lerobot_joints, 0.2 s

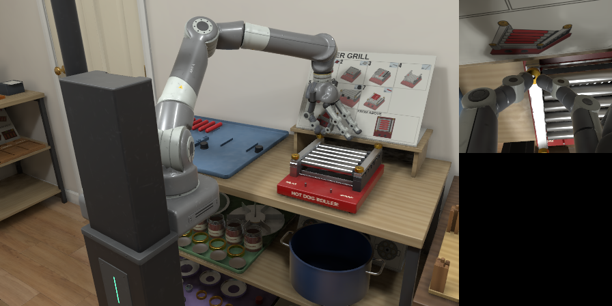R joints -29 50 -72 88 25 89 21, 645 -154 135, 7 0 -100, -10 -100 -1, 3, tips 0 -15 176, 30 122 159, 0 11 177, -30 122 159. Torso joints 696. Base. Camera -592 -725 620, 72 58 -39, 61 -79 -5
{"j1.pos": -28.9, "j2.pos": 49.9, "j3.pos": -71.7, "j4.pos": 88.3, "j5.pos": 24.8, "j6.pos": 89.2, "j7.pos": 20.8, "grip.pos": 2, "thumb_x.pos": 0.0, "thumb_y.pos": -15.4, "thumb_z.pos": 175.9, "index_x.pos": 30.3, "index_y.pos": 122.5, "index_z.pos": 159.0, "middle_x.pos": 0.0, "middle_y.pos": 11.1, "middle_z.pos": 176.5, "ring_x.pos": -30.3, "ring_y.pos": 122.4, "ring_z.pos": 159.1, "t1.pos": 696.2, "forward.pos": 0.0, "left.pos": 0.0, "turn_left.pos": 0.0}

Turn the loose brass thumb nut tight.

{"j1.pos": -30.7, "j2.pos": 55.5, "j3.pos": -78.0, "j4.pos": 88.7, "j5.pos": 29.1, "j6.pos": 94.6, "j7.pos": 43.1, "grip.pos": 4, "thumb_x.pos": 0.0, "thumb_y.pos": -15.0, "thumb_z.pos": 175.8, "index_x.pos": 30.3, "index_y.pos": 125.7, "index_z.pos": 155.9, "middle_x.pos": 0.0, "middle_y.pos": 13.1, "middle_z.pos": 178.0, "ring_x.pos": -30.3, "ring_y.pos": 125.2, "ring_z.pos": 156.5, "t1.pos": 696.2, "forward.pos": 0.0, "left.pos": 0.0, "turn_left.pos": 0.0}
